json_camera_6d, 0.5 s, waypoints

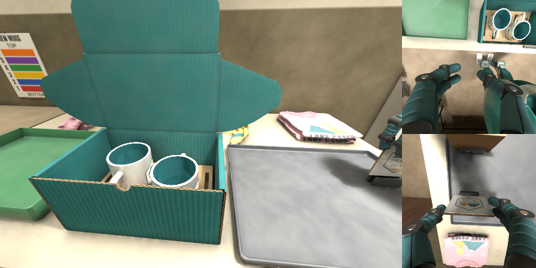R 426 23 300, 0 87 49, -100 1 -2, 81, tips 0 -51 145, 12 43 147, -12 51 146. L -291 -117 71, 0 87 48, 100 4 -8, 29, tips 0 24 145, 12 -23 146, -12 -23 146. Base. Head 6 29. Camera 279, 0 -88 -48
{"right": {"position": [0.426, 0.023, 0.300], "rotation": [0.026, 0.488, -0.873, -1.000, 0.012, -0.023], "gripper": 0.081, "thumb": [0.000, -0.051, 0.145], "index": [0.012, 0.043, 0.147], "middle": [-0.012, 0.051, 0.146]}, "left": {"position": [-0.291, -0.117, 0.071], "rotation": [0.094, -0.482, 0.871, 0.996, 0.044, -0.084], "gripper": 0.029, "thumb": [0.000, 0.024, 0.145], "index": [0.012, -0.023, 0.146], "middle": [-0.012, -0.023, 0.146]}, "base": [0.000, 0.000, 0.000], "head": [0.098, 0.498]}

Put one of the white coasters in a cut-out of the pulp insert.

{"right": {"position": [0.346, -0.025, 0.262], "rotation": [0.182, 0.476, -0.860, -0.983, 0.086, -0.160], "gripper": 0.068, "thumb": [0.000, -0.049, 0.145], "index": [0.012, 0.046, 0.147], "middle": [-0.012, 0.045, 0.146]}, "left": {"position": [-0.290, -0.118, 0.072], "rotation": [0.094, -0.482, 0.871, 0.996, 0.044, -0.084], "gripper": 0.030, "thumb": [0.000, 0.024, 0.145], "index": [0.012, -0.024, 0.147], "middle": [-0.012, -0.024, 0.147]}, "base": [0.000, 0.000, 0.000], "head": [0.097, 0.497]}
